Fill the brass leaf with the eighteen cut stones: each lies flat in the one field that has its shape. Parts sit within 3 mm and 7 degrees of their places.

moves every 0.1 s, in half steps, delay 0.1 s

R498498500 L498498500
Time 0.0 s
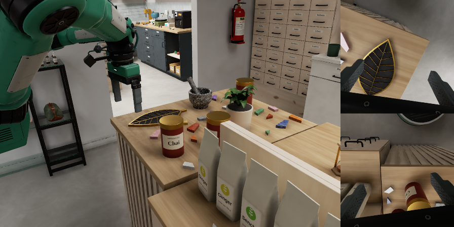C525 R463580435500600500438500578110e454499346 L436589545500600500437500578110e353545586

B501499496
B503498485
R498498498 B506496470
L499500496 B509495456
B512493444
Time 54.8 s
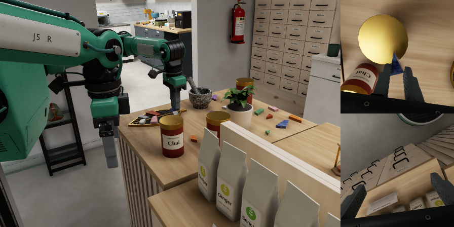C525 R465580372500600500484500599110e413499299 L495604492501600500457501590022e435554567

L422534589500498500500
L422548589
L422556587500498502500
L424554586500498502500
L423554584e401514552
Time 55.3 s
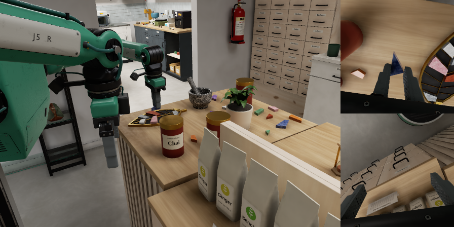C525 R465580372500600500484500599110e413499299 L476615515501600500455500590022e410560586

L423554584500498500500e396508546
L423554584500496500500
L423552584
L427552582
L437552570
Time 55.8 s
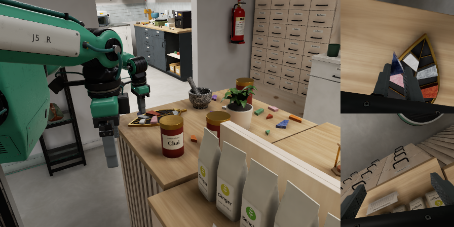C525 R465580372500600500484500599110e413500299 L457629537501600500454501589022e381562596

L458546548502498500500
L476538524
L489520508
L496506501
hold
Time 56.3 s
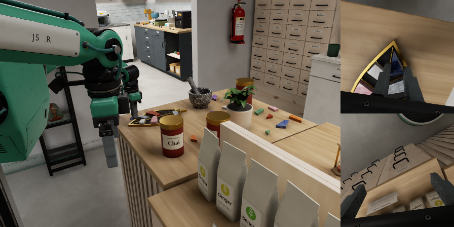C525 R465580372500600500484500599110e413500299 L449639546501600501453500588022e373563597

hold
hold
hold
L502498498
L501498496
hold
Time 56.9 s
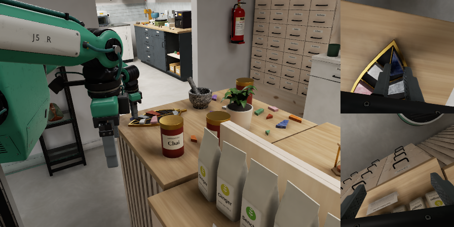C525 R465580372500600500484500599110e413500299 L449639546501600501453500588022e374563597

hold
hold
L498508500500500502500
L498518500
L498522500
L498518500
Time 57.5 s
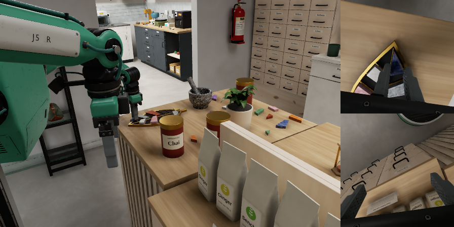C525 R465580372500600500484500599110e413500299 L449642546500600501453499588022e375564597

L498510500
L500504498500500500510
L500500498500500500509
hold
hold
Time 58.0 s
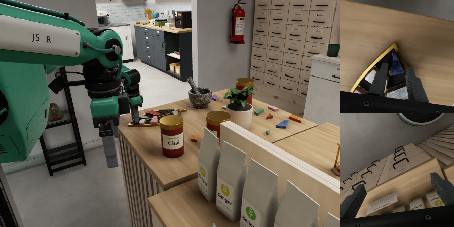C525 R465580372500600500484500599110e413500299 L449644546500600501453499588031e375565597

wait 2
L500476498
L505456495500496500506
L523452482500488500500
L547460466500480500500e563494489
L574472449500468500500e598498479
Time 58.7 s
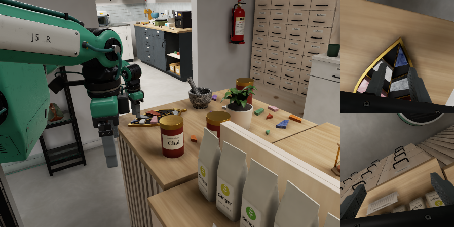C525 R464580372500600500484500599110e413499299 L454635542500600500446499584037e380563596

L593480437500460500500
L600486432500458500500
L601486430500458498500
L600490432502456498500
L598494432500456498500
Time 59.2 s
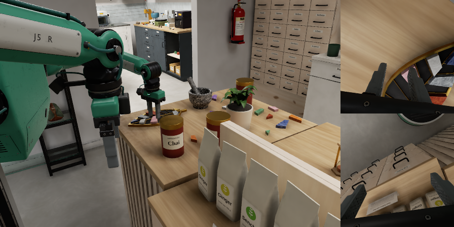C525 R465580372500600500484500599110e413499299 L480632525499600501419499559037e410565586

L600502432500456498500
L598510432500458498500e597508428
L600514432500458498500
L598516434499458496500
L587520440499462496500
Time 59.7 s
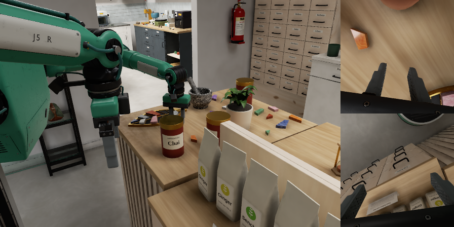C525 R465580372500600500484500599110e413499299 L506634508500600500403500524037e434568567

L573524451500468498500
L547530469500480498500
L524534486502490498500
L506522499502496498500
hold
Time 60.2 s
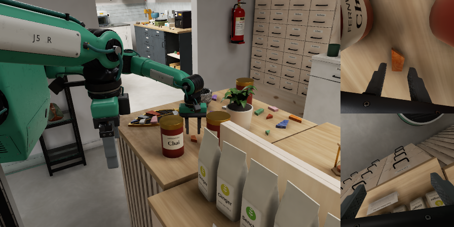C525 R465580371500600500484500599110e413499299 L517641500500600500400500507037e443573555

hold
hold
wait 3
L496500503
hold
hold
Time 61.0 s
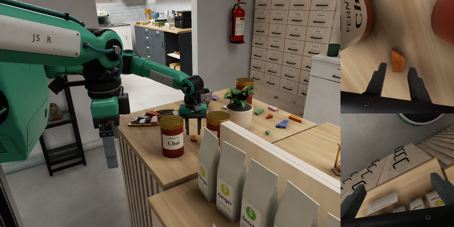C525 R465580371500600500484500599110e413499299 L517641500501600500400501507037e443573556

hold
L498508500500498500500
L496518501
L496518501
L498510502
L498504502
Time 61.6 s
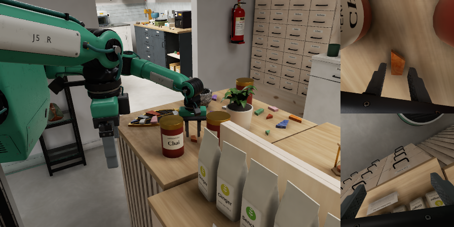C525 R465580372500600500484500599110e413499299 L517645500501600500400501506037e443574555

hold
hold
L498498500500500500463
hold
hold
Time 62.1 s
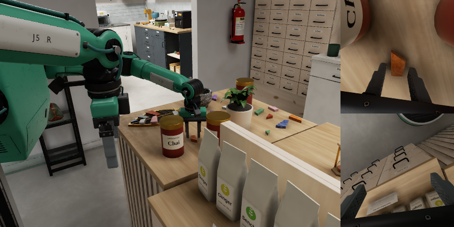C525 R465580372500600500484500599110e413499299 L517645500500600500400500506025e443574555

hold
hold
hold
L496476503
L491456506500496498500
L473450519500488498500
